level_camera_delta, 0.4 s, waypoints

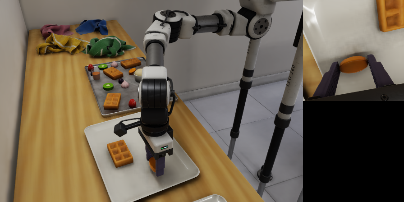R 0 543 520, -1 100 1, -40 -1 92, 51. Base. Camera 583, -1 55 84, 100 2 0

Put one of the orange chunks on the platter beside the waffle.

R498514501500500500499 B500500500
